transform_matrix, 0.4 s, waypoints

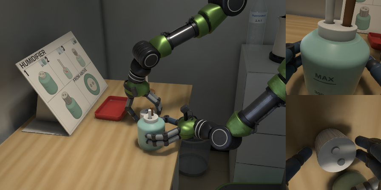R 530 -7 32, -28 4 -96, -95 13 29, 67, tips 0 -43 145, 12 42 147, -12 41 147. L 508 123 55, 99 -4 -11, -4 -100 0, 82, tips 0 51 145, 12 -48 146, -12 -49 146. Base. Camera 475 941 589, 6 -89 -44, -100 -5 -4
right matrix: -0.131 -0.950 -0.282 0.530 -0.991 0.125 0.039 -0.007 -0.002 0.285 -0.959 0.032; gripper: 0.067; thumb: 0.000 -0.043 0.145; index: 0.012 0.042 0.147; middle: -0.012 0.041 0.147
left matrix: 0.105 -0.037 0.994 0.508 -0.003 -0.999 -0.037 0.123 0.994 0.001 -0.105 0.055; gripper: 0.082; thumb: 0.000 0.051 0.145; index: 0.012 -0.048 0.146; middle: -0.012 -0.049 0.146
base: 0.000 0.000 0.000

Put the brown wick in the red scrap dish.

right matrix: -0.131 -0.950 -0.283 0.530 -0.991 0.125 0.040 -0.007 -0.002 0.285 -0.958 0.082; thumb: 0.000 -0.042 0.145
left matrix: 0.105 -0.037 0.994 0.508 -0.003 -0.999 -0.037 0.123 0.994 0.000 -0.105 0.055; gripper: 0.067; thumb: 0.000 0.024 0.142; index: 0.012 -0.027 0.144; middle: -0.012 -0.027 0.144
